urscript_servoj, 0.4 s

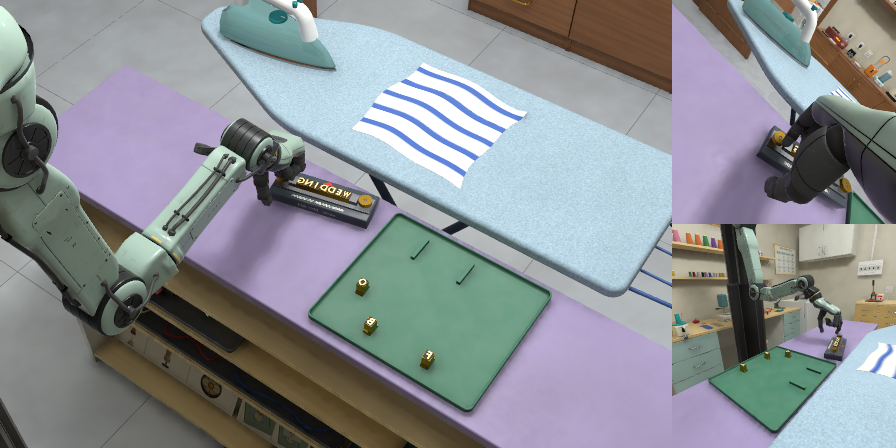R joints -25 5 99 9 -67 -15, 539 262 69, 1 0 -100, 78 62 1, 34, tips 19 20 149, 19 93 150, 8 52 90, -13 48 80. Torso joints 762. Camera 43 -875 1408, 31 57 -76, 87 -49 -1
servoj([-0.4281, 0.0815, 1.7277, 0.1546, -1.1758, -0.2539])
rq_move(180)
set_thumb([0.019, 0.020, 0.149])
set_index([0.019, 0.093, 0.150])
set_middle([0.008, 0.052, 0.090])
set_ring([-0.013, 0.048, 0.080])
set_torso([0.762])

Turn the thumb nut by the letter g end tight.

servoj([-0.4166, 0.0647, 1.7247, 0.1634, -1.1614, -0.2693])
set_thumb([0.019, 0.019, 0.149])
set_index([0.019, 0.092, 0.150])
set_ring([-0.013, 0.049, 0.079])
